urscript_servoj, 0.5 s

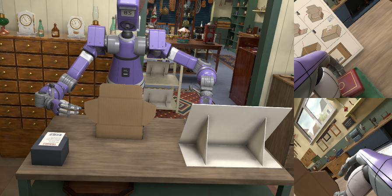R joints 53 29 -4 64 113 -62 -7, 605 -208 142, 2 98 -17, 99 1 17, 35, tips 15 22 125, 24 72 125, 6 72 125, -10 40 66. L joints 55 69 -34 92 69 -51 4, 535 404 65, 2 -1 -100, -98 18 -2, 50, tips 16 -15 124, 24 -80 125, 6 -80 125, -10 -42 56. Torso joints 447. Base. Camera 1776 22 630, -94 7 -33, 5 100 7
servoj([0.9302, 0.5139, -0.0678, 1.1213, 1.9684, -1.0849, -0.1294]) # right
rq_move(163) # right
set_thumb([0.015, 0.022, 0.125]) # right
set_index([0.024, 0.072, 0.125]) # right
set_middle([0.006, 0.072, 0.125]) # right
set_ring([-0.010, 0.040, 0.066]) # right
servoj([0.9571, 1.2065, -0.6007, 1.6066, 1.2112, -0.8850, 0.0785]) # left
rq_move(122) # left
set_thumb([0.016, -0.015, 0.124]) # left
set_index([0.024, -0.080, 0.125]) # left
set_middle([0.006, -0.080, 0.125]) # left
set_ring([-0.010, -0.042, 0.056]) # left
set_torso([0.447])
set_base([0.000, 0.000, 0.0000])

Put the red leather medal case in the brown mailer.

rq_move(162) # right
set_index([0.024, 0.072, 0.126]) # right
servoj([1.0669, 1.1172, -0.6168, 1.8850, 0.9714, -1.1527, 0.4624]) # left
rq_move(162) # left
set_thumb([0.016, -0.033, 0.122]) # left
set_index([0.023, -0.070, 0.124]) # left
set_middle([0.006, -0.071, 0.123]) # left
set_ring([-0.010, -0.043, 0.055]) # left
set_base([0.000, 0.000, -0.0001])
